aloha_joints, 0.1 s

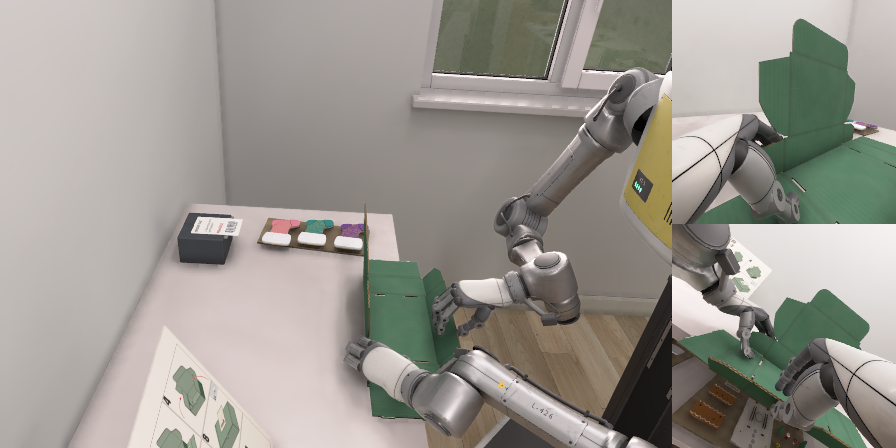R joints 23 14 -79 110 -36 -94 83, 460 44 849, 40 -1 -92, 91 -1 40, 17, tips 15 31 135, 23 63 135, 7 64 135, -10 64 130. L joints 20 42 -43 102 72 -21 16, 599 107 828, -1 -73 -69, -90 30 -31, 61, tips 13 -14 130, 25 -92 136, 6 -92 135, -11 -92 131. Torso joints 773. Base. Camera 721 858 1598, -2 -85 -53, -100 -1 6
[0.355, 0.735, -0.747, 1.772, 1.249, -0.361, 0.273, 0.59, 0.013, -0.014, 0.130, 0.025, -0.092, 0.136, 0.006, -0.092, 0.135, -0.011, -0.092, 0.131, 0.401, 0.244, -1.381, 1.922, -0.634, -1.648, 1.444, 0.16, 0.015, 0.031, 0.135, 0.023, 0.063, 0.135, 0.007, 0.064, 0.135, -0.010, 0.064, 0.130, 0.773, 0.000, 0.000, 0.000]

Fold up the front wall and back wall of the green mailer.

[0.366, 0.739, -0.778, 1.740, 1.328, -0.316, 0.167, 0.69, 0.011, -0.003, 0.132, 0.025, -0.090, 0.136, 0.007, -0.092, 0.136, -0.011, -0.092, 0.131, 0.405, 0.243, -1.377, 1.921, -0.629, -1.647, 1.441, 0.30, 0.014, 0.025, 0.133, 0.025, 0.073, 0.135, 0.007, 0.073, 0.135, -0.011, 0.075, 0.131, 0.772, 0.000, 0.000, 0.000]
